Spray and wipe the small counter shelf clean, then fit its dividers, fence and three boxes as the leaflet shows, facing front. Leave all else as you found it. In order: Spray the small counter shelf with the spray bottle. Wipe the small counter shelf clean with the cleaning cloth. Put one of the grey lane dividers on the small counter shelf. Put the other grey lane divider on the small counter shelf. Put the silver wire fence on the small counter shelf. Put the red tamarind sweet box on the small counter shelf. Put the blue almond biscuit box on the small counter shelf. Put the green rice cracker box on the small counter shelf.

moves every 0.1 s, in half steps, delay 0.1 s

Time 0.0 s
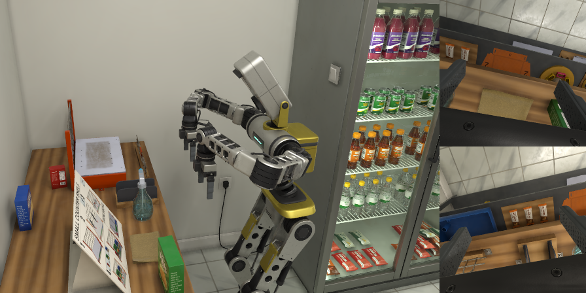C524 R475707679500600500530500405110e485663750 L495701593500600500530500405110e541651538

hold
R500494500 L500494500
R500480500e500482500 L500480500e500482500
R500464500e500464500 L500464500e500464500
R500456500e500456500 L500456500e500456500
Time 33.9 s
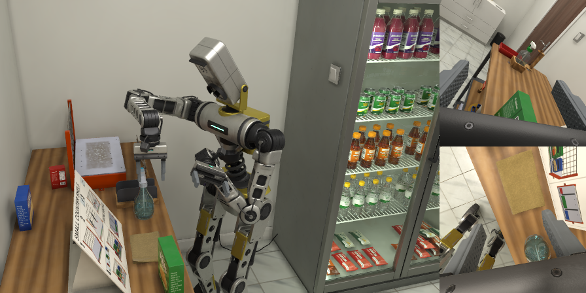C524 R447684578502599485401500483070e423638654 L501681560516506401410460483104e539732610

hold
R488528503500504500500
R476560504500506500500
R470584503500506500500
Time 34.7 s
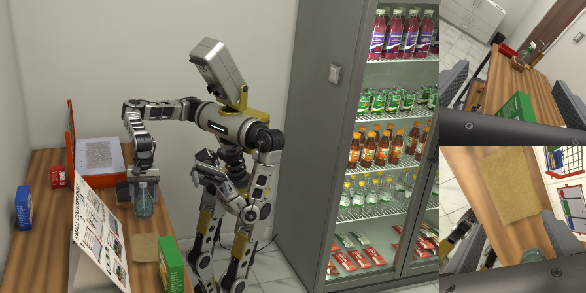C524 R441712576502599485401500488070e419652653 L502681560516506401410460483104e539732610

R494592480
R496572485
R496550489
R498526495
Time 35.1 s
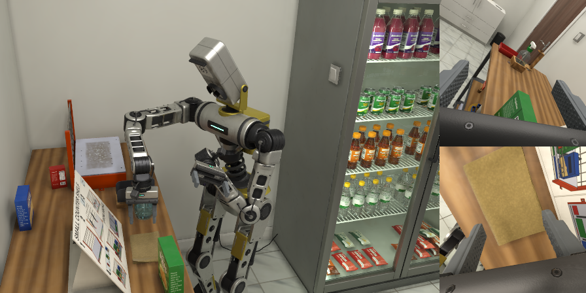C524 R440728573502599485401500489070e422661650 L502681560516506401410460483104e539732610

hold
hold
hold
hold
R503526495
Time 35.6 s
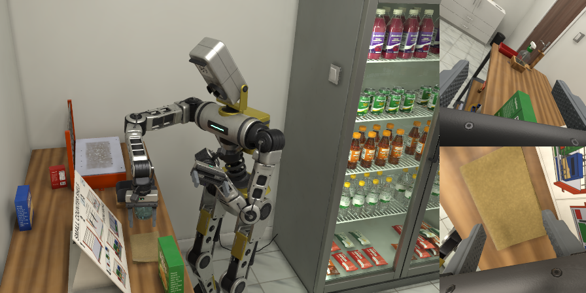C524 R440729573502599485401500489070e422661650 L502681560516506401410460483104e539732610

R506556492
R508570488500498500500
R508566488
R505554494
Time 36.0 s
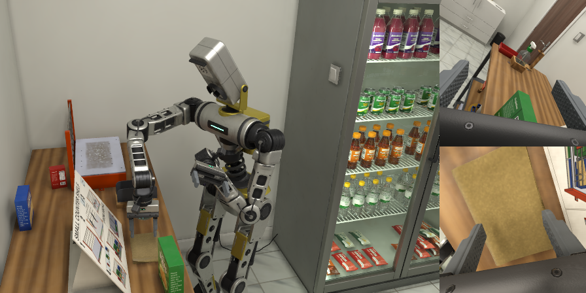C524 R441742571502599485401500488070e425669647 L502681560516506401410460483104e539732610

R502542496
R501536498
R500530500
R499518502
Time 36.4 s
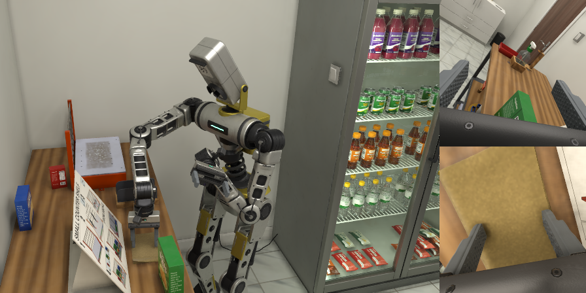C524 R441750570502599485401500488070e427673646 L502681560516506401410460483104e539732610

hold
R500508500501498498490
R500508500501498498490
R504508502501500498490
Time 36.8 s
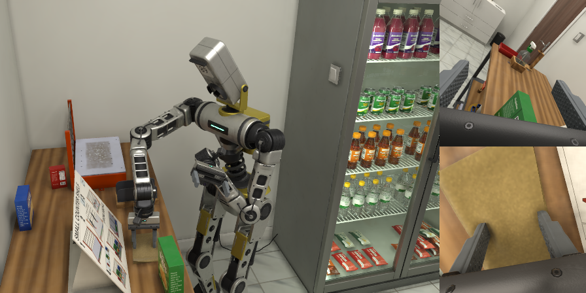C524 R441750570502599485401500487060e428674646 L502681560516506401410460483104e539732610

R504508502501500498490
R502508501501500498490
R504508502501500498490
R504508502501500498490
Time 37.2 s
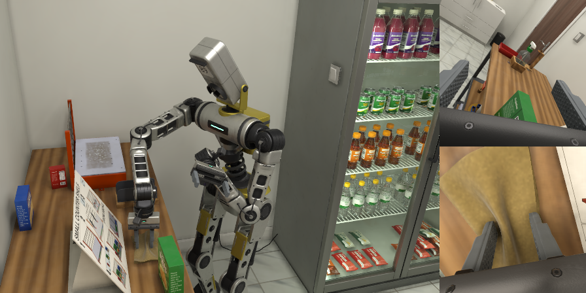C524 R441750570501599485401499487041e428674646 L502681560516506401410460483104e539732610

R503508504501500498490
R503508504501500498490
R502508501501500498490
R502508501501500498490
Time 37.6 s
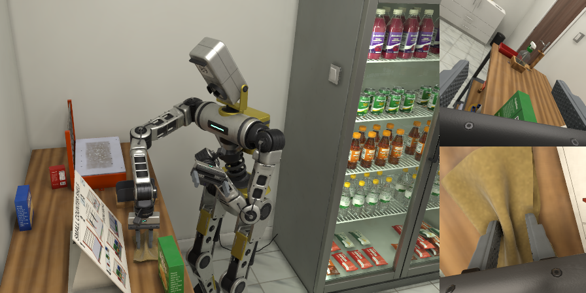C524 R441750570501599485401499487022e427674646 L502681560516506401410460483104e539732610

R504508502501500498490
R504508502501500498490
R501508503501500498493
R501508503501500498493
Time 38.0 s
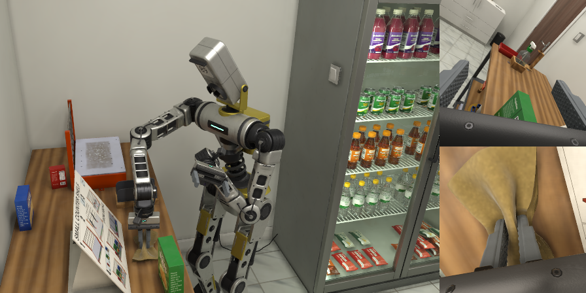C524 R441750570501599485401499487009e428674646 L502681560516506401410460483104e539732610

R502508501501500498495
R501508503501500498495
R501510503500500500495
hold
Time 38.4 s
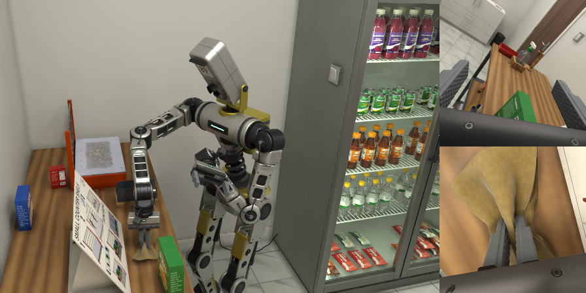C524 R441750570502599484401500487009e427674646 L502681560516506401410460483104e539732610

hold
R501476503
R500442504
R495410506501502498500
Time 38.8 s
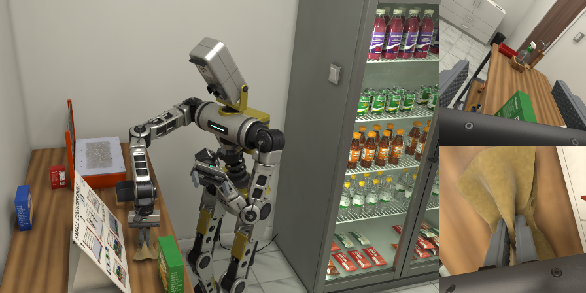C524 R441744570501599485401499487008e426670647 L501681560516506401410460483104e539733610

R492396512501504498500
R483392521500506500500
R479396530498506499500e468432538
R472402540498510499500e466438548
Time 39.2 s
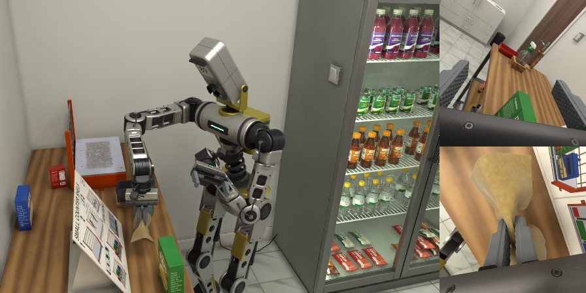C524 R439724574501599484400500491008e421661651 L502681560516506401410460483104e539732610

R465410550498514499500
R454426562496516500500
R446446576496518500500
R440468584496520500500
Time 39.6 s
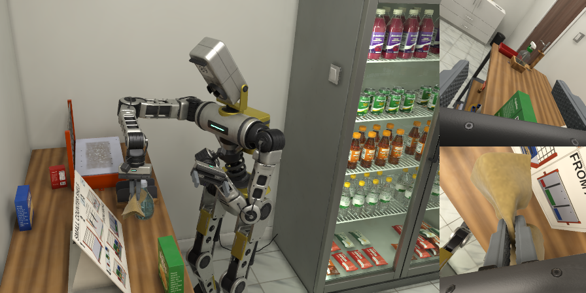C524 R429705588499598480400500503008e410648669 L502681560516506401410460483104e539732610

R436486587496522500500
R435498589495524502500
R434500591495524502500
R434500591496522500500
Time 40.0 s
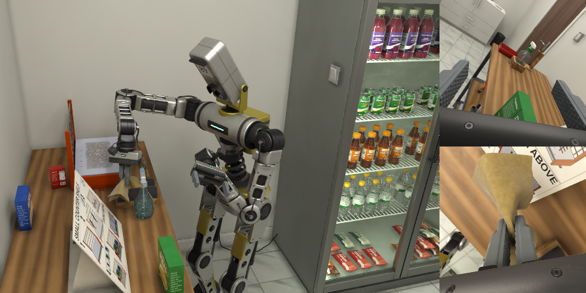C524 R415703608494597476402499521008e404648692 L502681560516506401410460483104e539732610

R435500589495522502500e497504603
R435500589495522502500
R435500589495522502500
R434500591495524502500
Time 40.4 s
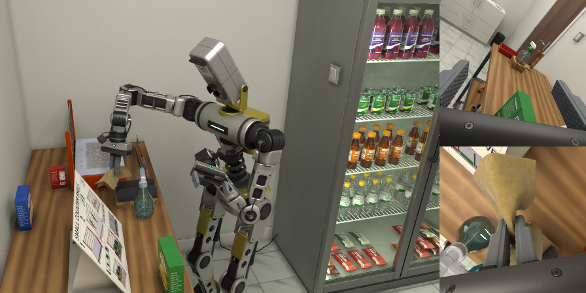C524 R400703627489596473407500537008e405650714 L502681560516506401410460483104e539732610

R434500591495524502500
R434500591496522505500
R435500589496522505500
R434500591496522503500
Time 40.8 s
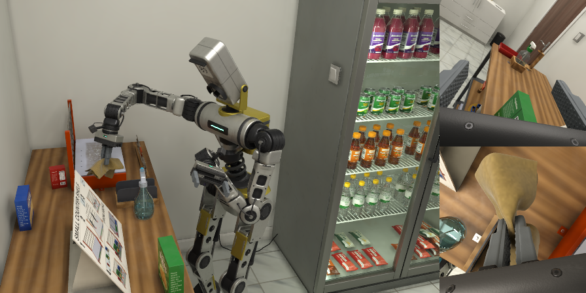C524 R386703647482594471415499552008e411655734 L502681560516506401410460483104e539732610

R434500591495522502500
R434506591494524504500
R435516589496524505500
R440534584496520505500
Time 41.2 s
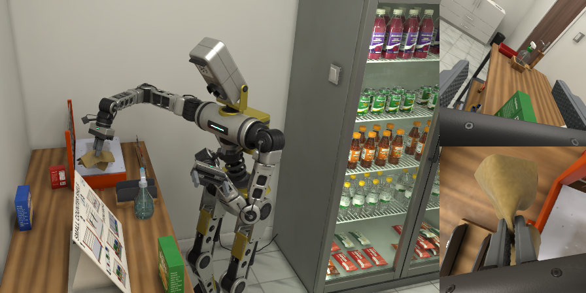C524 R373704665476593471424500565006e417658744 L502681560516506401410460483104e539732610

R444552575496518505500
R460574556498514504500
R475588534499510502500
R488584516
